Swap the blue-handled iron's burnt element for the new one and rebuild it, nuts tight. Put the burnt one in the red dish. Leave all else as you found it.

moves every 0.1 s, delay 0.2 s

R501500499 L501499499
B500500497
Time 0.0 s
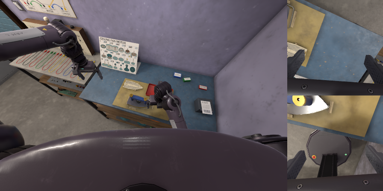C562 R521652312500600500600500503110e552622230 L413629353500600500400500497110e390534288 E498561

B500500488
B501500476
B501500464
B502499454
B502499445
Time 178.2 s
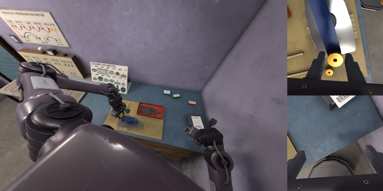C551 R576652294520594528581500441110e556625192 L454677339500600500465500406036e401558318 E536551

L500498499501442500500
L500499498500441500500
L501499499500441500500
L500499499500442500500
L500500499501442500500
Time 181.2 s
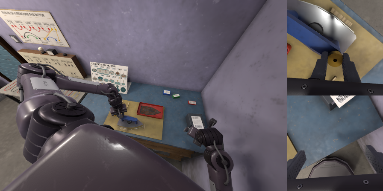C551 R576653294520594528581500441110e556625192 L454677339500600500405500469025e400559318 E536551

L500499499500556500500
L501499499500558500500
L501499499500558500500
L501499499500558500500
L501499499500559500500
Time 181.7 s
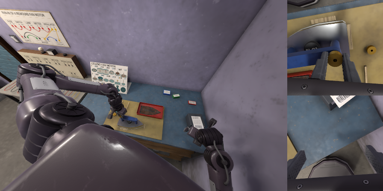C551 R576652294520594528581500441110e556625192 L454677339500600500423500563025e400559318 E536551

L501499499500559500500
L501499499500558500500
L501499499500558500500
L501499499500558500500
L501499499500559500500
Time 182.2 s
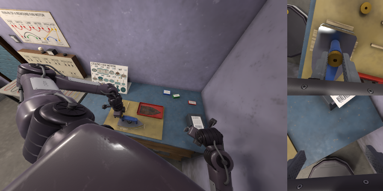C551 R576652294520594528581500441110e556625192 L454677339500600500523500597025e401559318 E536551

L501499499501559500500e502498503
L501500499501558500500
L501500499500558500500
L500500498500558500500
L500500498501558500500
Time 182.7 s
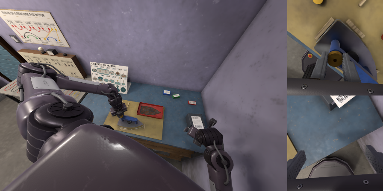C551 R576653294520594528581500441110e556625192 L454677339500600500597500523025e401558318 E536551

L500500498501559500500
L500500499500559500500
L500500499500558500500
L500500499500558500500
L500500499500559500500
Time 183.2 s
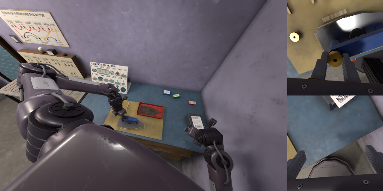C551 R576653294520594528581500441110e556625192 L454677339500600500564500423025e401558318 E536551

L500500499500559500500
L500500499501558500500
L500500499501558500500
L500500499500554500511
L500500499500534500500
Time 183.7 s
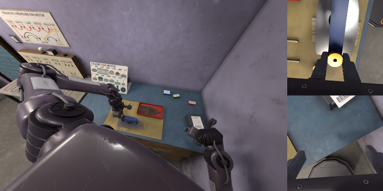C551 R576653294520594528581500441110e556625192 L454677339500600500469500405025e401558318 E536551

L500500499501512500500
hold
hold
hold
hold
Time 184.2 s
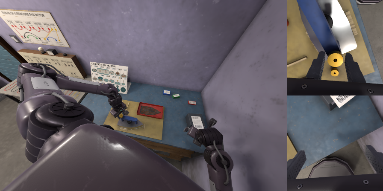C551 R576653294520594528581500441110e556625192 L454677339500600500433500425036e401558318 E536551

hold
L500498498500475500500
L500499499500451500500
L501499499500443500500
L501499498500442500500
L500499498500441500500
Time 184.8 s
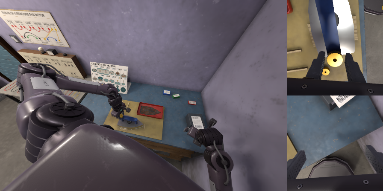C551 R576653294520594528581500441110e556625192 L454677339500600500475500403036e401559318 E536551

L500499499500441500500
L500499499500442500500
L500499499501442500500
L500499498501442500500
L501499499500442500500
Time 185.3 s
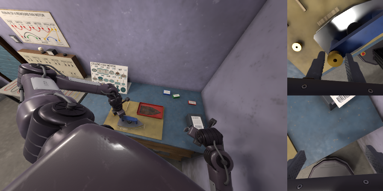C551 R576653294520594528581500441110e556625192 L454677339500600500576500435036e401559318 E536551

L500499499500442500500
L500499498500442500500
L500499498500441500500
L500499499500441500500
L500499499500442500500
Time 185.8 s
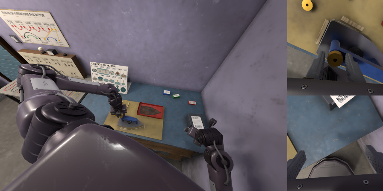C551 R576653294520594528581500441110e556625192 L454677339500600500592500539036e400559318 E536551

L500499499500442500500
L500499499500442500500
L500499498500442500500
L500499498501442500500
L500499499500442500500
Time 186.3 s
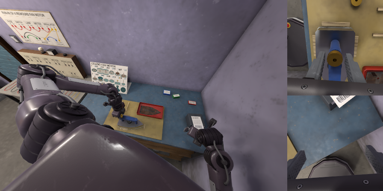C551 R576653294520594528581500441110e556625192 L454677339500600500506500600036e400559317 E536551

L500499499500442500500
L501500499500441500500e502500503
L501500498500441500500
L501498499500442500500
L499499497500442500500
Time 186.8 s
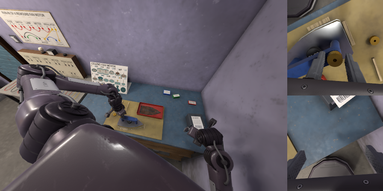C551 R576653294520594528581500441110e556625192 L454677339500600500413500549036e401559318 E536551

L500499499500446500464
L500499499500466500500
hold
hold
hold
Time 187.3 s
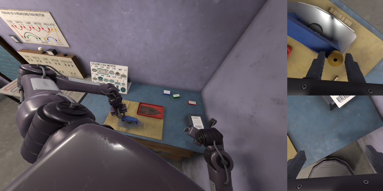C551 R576653294520594528581500441110e556625192 L454677339500600500406500466026e400559318 E536551

hold
L500499499501504500500
L500499499501524500500
L500499499500546500500
L500499499500556500500
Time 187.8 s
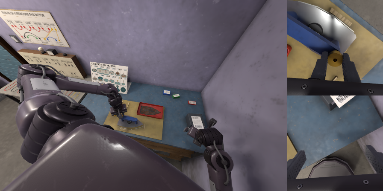C551 R576653294520594528581500441110e556625192 L453677339500600500402500482025e400559317 E536551

L500499499500558500500
L500499499500559500500
L500499499500559500500
L500499499500558500500
L500499499500558500500
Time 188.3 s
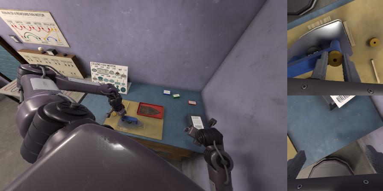C551 R576653294520594528581500441110e556625192 L453677339500600500439500579025e400559317 E536551

L500500499500558500500
L500500499500558500500
L500500499500559500500
L500500499500559500500
L500500499500558500500
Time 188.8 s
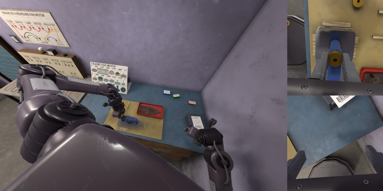C551 R576653294520594528581500441110e556625192 L453677339500600500533500594025e400559318 E536551

L500500499500558500500
L500500499500558501500
L500500499501559501500e503499504
L500500499500559500500
L500500499500558500500
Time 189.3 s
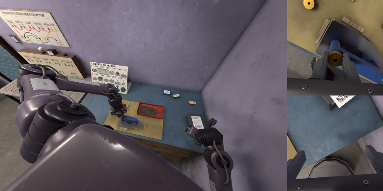C551 R576653294520594528581500441110e556625192 L454677339500600500600500500025e401559318 E536551

L500500499500558500500
L500500499500558500500
L500500499501559500500
L500500499501559500500
L500500499500558500500
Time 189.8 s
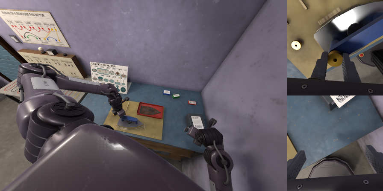C551 R576653294520594528581500441110e556625192 L453677339500600500545500410025e401559318 E536551

L500500499500558500500
L500500499500558500500
L500500499500554500511
L500500499501534500500
hold
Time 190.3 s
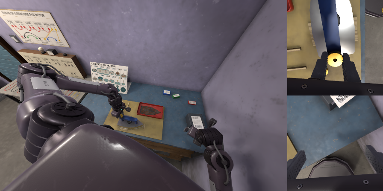C551 R576653294520594528581500441110e556625192 L453677339500600500442500419025e401559318 E536551

L500500498500502500500
hold
hold
L501499498500475500500
L501499499500450500500
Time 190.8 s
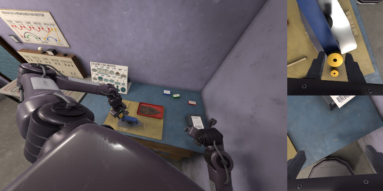C551 R576653294520594528581500441110e556625192 L453677339500600500433500425036e401559318 E536551

L500499499500442500500
L500499499500442500500
L500499499500442500500
L501499499501442500500
L500499498500442500500
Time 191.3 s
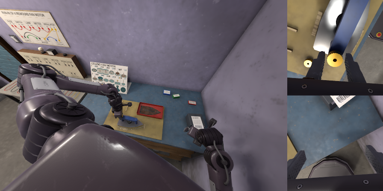C551 R576653294520594528581500441110e556625192 L454677339500600500530500405036e401559318 E536551

L500499498500442500500
L500499499500441500500
L501499499500441500500
L500499499501442500500
L500499498500442500500
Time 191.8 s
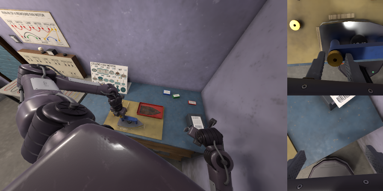C551 R576653294520594528581500441110e556625192 L454677339500600500599500485036e400559318 E536551

L500499498500442500500
L500499499500442500500e502499503
L500499499500442500500
L501498500500441500500
L500499498500441500500
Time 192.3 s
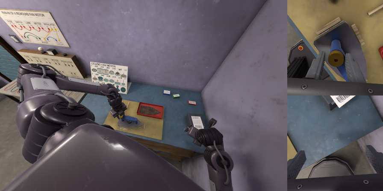C551 R576653294520594528581500441110e556625192 L454677339500600500566500575036e400559318 E536551

L500499498500442500500
L500499498500442500500
L500499498500442500500
L501499499500442500500
L500499499500442500500
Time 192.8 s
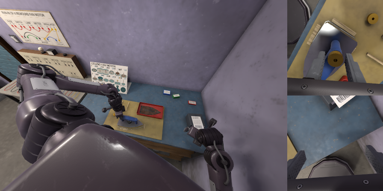C551 R576652294520594528581500441110e556625192 L454677339500600500452500588036e400559318 E536551

L500500499500442500500
L500499499500442500500
L500499498500441500500
L500499498500445500464
L500499499500466500500
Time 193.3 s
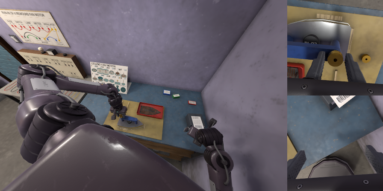C551 R576652294520594528581500441110e556625192 L454677339500600500400500496036e400559317 E536551

hold
hold
hold
hold
L500499498501504500500
L500499498501524500500
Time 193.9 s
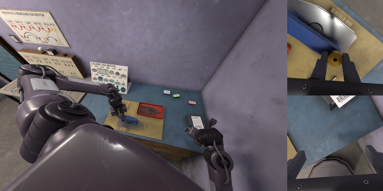C551 R576652294520594528581500441110e556625192 L453677339500600500406500467025e400559317 E536551

L500499498500547500500
L500499498500557500500
L500499498500558500500
L500499498500558500500
L500500498500558500500
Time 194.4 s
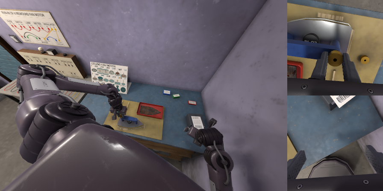C551 R576652294520594528581500441110e556625192 L453677339500600500406500535025e400559317 E536551

L500500498500558500500
L500500498500559500500
L500500498500559500500e503500503
L500500498500558501500
L500500498500558501500
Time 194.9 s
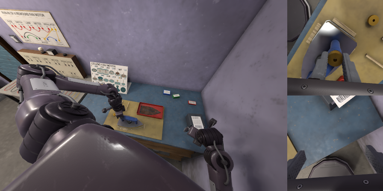C551 R576653294520594528581500441110e556625192 L453677339500600500490500599025e400559317 E536551

L500500498500559500500
L500500498500559500500
L500500498500558500500
L500500498500558500500
L500500498500558500500
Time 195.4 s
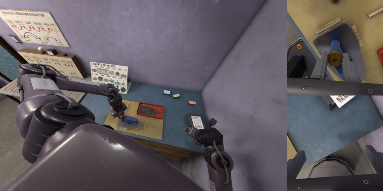C551 R576653294520594528581500441110e556625192 L453677339500600500585500553025e400559318 E536551

L500500498500558500500
L500500498500559500500
L500500498500559500500
L500500498500558500500
L500500498500558500500
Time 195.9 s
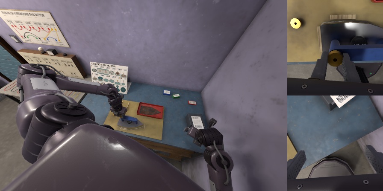C551 R576653294520594528581500441110e556625192 L453677339500600500585500448025e400559318 E536551

L501500498500558500500
L501500498500558500500
L501500498500559500500
L500500498500559500500
L500500498500554500511
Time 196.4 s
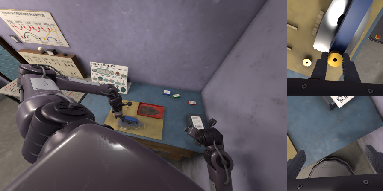C551 R576653294520594528581500441110e556625192 L454677339500600500491500400025e401559318 E536551

L500500498500534500500
hold
hold
hold
L501499500
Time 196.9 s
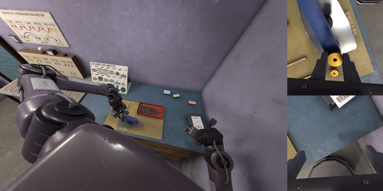C551 R576653294520594528581500441110e556625192 L453677339500600500433500425034e400559318 E536551

L501499500501500500500
hold
hold
L500499498500475500500
L500499498500450500500
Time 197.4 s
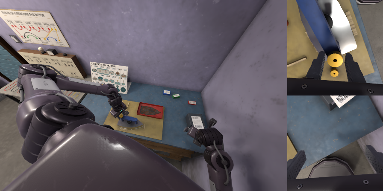C551 R576653294520594528581500441110e556625192 L454677339500600500434500425036e400559318 E536551

L500499499500443500500
L501499499500442500500
L501499499500442500500
L500499499500442500500
L499499499501442500500
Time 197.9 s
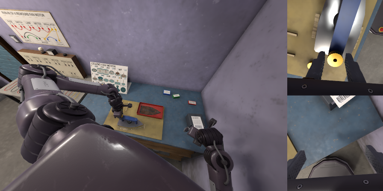C551 R576653294520594528581500441110e556625192 L454677339500600500520500402036e401560318 E536551

L499499499501442500500
L500499498500442500500
L501499498500441500500
L501499499500441500500
L500499499500442500500
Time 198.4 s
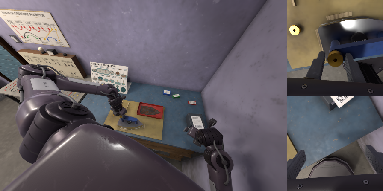C551 R576653294520594528581500441110e556625192 L454677339500600500596500474036e400560317 E536551

L500499499500442500500
L500499499501442500500
L500499498501442500500
L500499498500442500500
L500499499500442500500
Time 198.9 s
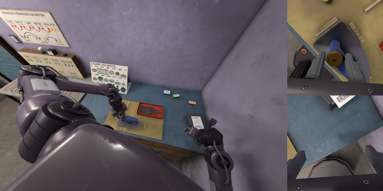C551 R576653294520594528581500441110e556625192 L454677339500600500566500575036e400560317 E536551

L501499499500441500500
L501499499500441500500
L500499498500442500500
L500499498500442499500
L500499499500442499500
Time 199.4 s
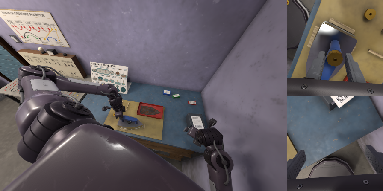C551 R576653294520594528581500441110e556625192 L454677339500600500462500592036e400561317 E536551

L500499499500442500500
L500499499500442500500e502500502
L501499498500441500500
L501499499500445500464
L500500498500466500500
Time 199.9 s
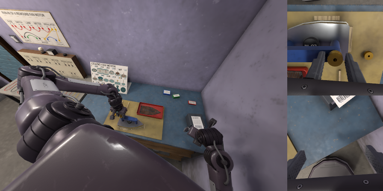C551 R576653294520594528581500441110e556625192 L454677339500600500400500507036e400560317 E536551

hold
hold
L500499498500500500500
hold
L500499499500504500500
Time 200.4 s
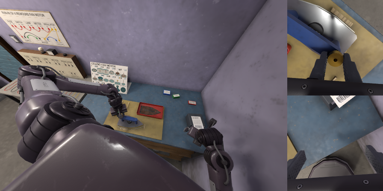C551 R576653294520594528581500441110e556625192 L454677339500600500406500467025e400560317 E536551

L500499499500525500500
L500499499500547500500
L500499499500556500500
L500499499500558500500
L500499499500559500500
